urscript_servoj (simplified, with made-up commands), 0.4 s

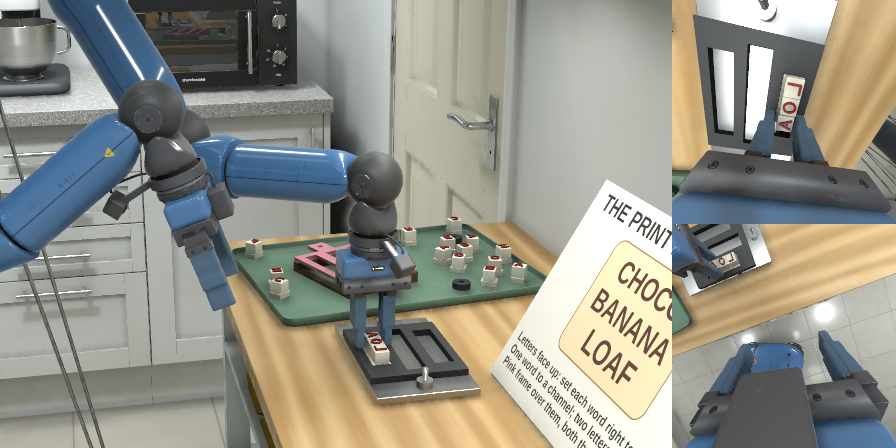R joints -10 -8 138 0 -110 0, 405 -159 176, 34 6 -94, 17 -99 0, 94. L joints -22 29 65 0 -94 131, 572 20 37, 0 0 -100, -94 -34 0, 28. Torso joints 770. Base. Camera 689 -1404 661, -11 95 -31, 99 12 0
right: servoj([-0.1772, -0.1393, 2.4107, -0.0045, -1.9232, 0.0016])
right: rq_move(0)
left: servoj([-0.3768, 0.5115, 1.1292, 0.0035, -1.6414, 2.2948])
left: rq_move(179)
set_torso([0.770])
set_base([0.000, 0.000, 0.0000])

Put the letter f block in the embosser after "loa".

left: servoj([-0.3762, 0.5079, 1.1764, 0.0035, -1.6846, 2.2942])
set_base([0.000, 0.000, -0.0001])
